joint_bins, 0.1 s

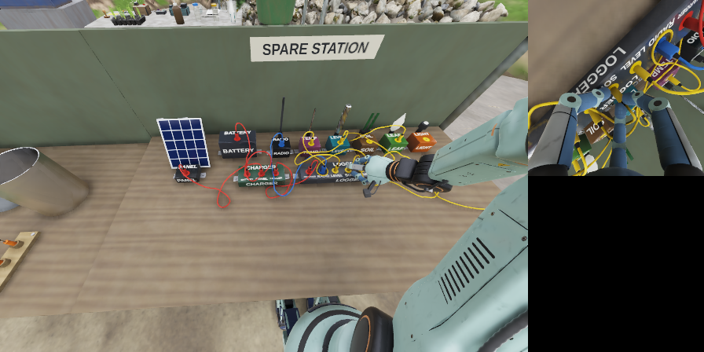R joints 35 13 126 89 41 -135, 446 -150 60, 64 26 -72, 65 32 69, 18, tips 0 -18 147, 9 14 145, -9 14 145. Torso joints 142. Base. Head -3 54. Camera 55 207 582, 58 -3 -81, -5 -100 0

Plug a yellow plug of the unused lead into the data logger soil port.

128 128 128 128 128 128 4 128 128 128 128 128 128 128 128 128 128 128 128 128 128 128
